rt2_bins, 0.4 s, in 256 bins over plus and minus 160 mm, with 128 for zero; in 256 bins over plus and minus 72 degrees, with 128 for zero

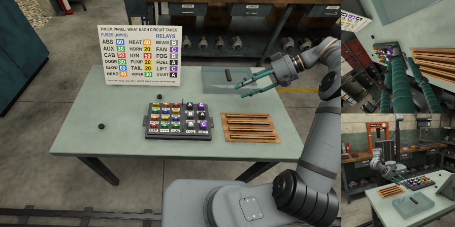R 538 -127 134, 7 73 -68, 38 -65 -66, 54. Base. Head 2 54. Camera 13 171 647, 59 2 -81, 3 -100 0

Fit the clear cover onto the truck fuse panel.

0 180 131 127 90 112 151 146 128 128 128 128 128
